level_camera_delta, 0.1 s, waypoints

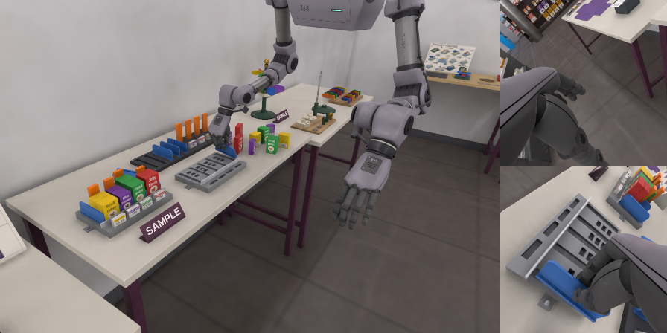R -89 584 1255, 11 97 20, -52 23 -82, 0, tips 15 36 124, 21 50 125, 5 49 125, -12 43 56, -28 40 51. L 259 440 627, 0 100 0, 66 0 75, 96, tips 15 12 123, 26 -105 124, 5 -106 125, -16 -106 122, -40 -102 103. Base. Camera 660, 2 47 88, 100 -4 0

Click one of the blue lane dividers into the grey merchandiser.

R502508496495491504501t503526489i499484493m500487492r500500500l500499501 L501501500 B500500500
